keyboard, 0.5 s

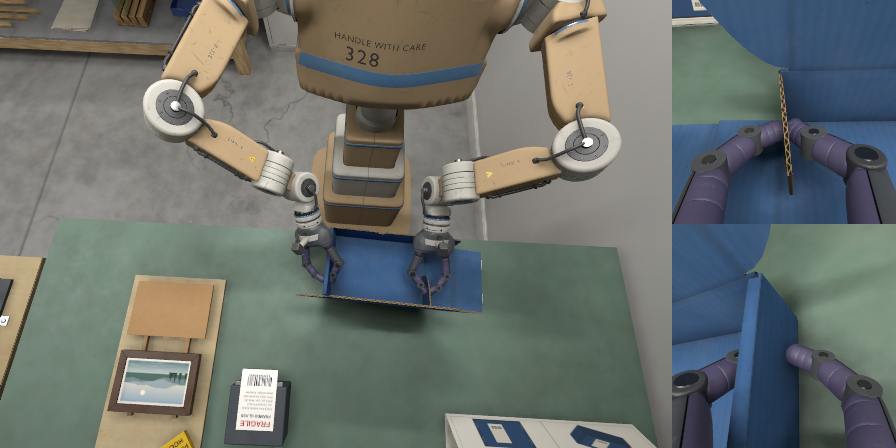R -23 787 104, 23 62 -75, -89 44 10, 12, tips 0 -19 145, 0 9 144. L 222 774 74, -5 50 -86, -100 0 6, 0, tips 0 8 144, 0 -5 144. Base. Camera 824, 0 96 29, 100 -1 0

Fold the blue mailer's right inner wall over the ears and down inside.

R> z8 thumb 0 -7 2 index 0 15 4
